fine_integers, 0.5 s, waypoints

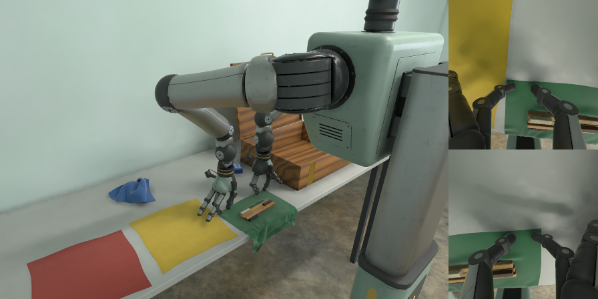R 456 -106 18, 0 -1 -100, 0 -100 1, 26, tips 0 -22 145, 23 102 129, 0 21 147, -23 99 132. L 448 102 18, 0 1 -100, 10 -100 -1, 25, tips 0 22 145, 23 -103 129, 0 -21 147, -23 -103 129. Base. Camera -280 719 684, 70 -59 -41, -64 -77 2
45641,-10606,1811,31283,72,16,2562,0,-2203,14484,2303,10247,12936,0,2129,14662,-2303,9901,13236,44805,10197,1804,-31251,-1533,29,2497,0,2191,14459,2303,-10273,12897,0,-2076,14676,-2303,-10260,12913,0,0,0

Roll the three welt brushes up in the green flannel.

45646,-9865,1414,31192,36,-12,975,0,-1389,14451,2303,10319,12896,0,1226,14664,-2303,10323,12822,44893,9562,1501,-31154,-1532,65,996,0,1541,14537,2303,-10264,12906,0,-1170,14660,-2303,-10171,12913,1,22,-3
